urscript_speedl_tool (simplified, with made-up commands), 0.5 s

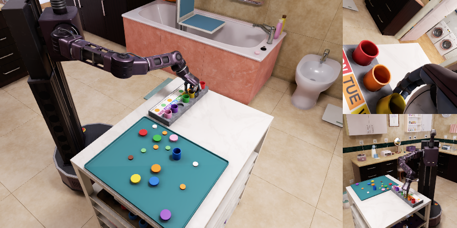R 115 763 1008, -1 100 -8, 97 -1 -22, 33, tips 13 13 105, 19 59 105, 5 59 105, -9 36 47, -18 35 43. Base. Camera 823, 1 67 74, 100 -1 0

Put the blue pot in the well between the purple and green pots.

speedl(in_tool([-0.123, 0.001, -0.051, 0.01, 0.03, 0.15]), a=5)
rq_move(80)
set_thumb([0.000, -0.011, 0.000])
set_index([0.001, 0.024, 0.001])
set_middle([0.000, 0.027, 0.000])
set_ring([0.001, -0.002, 0.010])
set_little([-0.001, -0.002, 0.009])
set_base([0.000, 0.000, 0.000])
